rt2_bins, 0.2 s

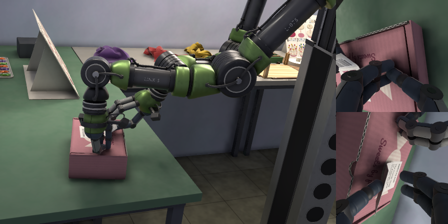R 573 53 116, 81 11 -57, 48 42 77, 25, tips 0 -22 146, 12 20 147, -12 20 146. L 605 149 87, -22 -46 -86, 25 83 -50, 0, tips 0 1 143, 12 -5 147, -12 -6 146. Base. Camera 662 1207 650, -19 -90 -38, -98 16 13

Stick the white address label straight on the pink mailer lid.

0 128 130 128 128 128 128 205 128 128 128 128 128 128 128 128 128 128 128 128 128 128 128 255 128 128 128 128 128 128 128 128 128 128 128 128
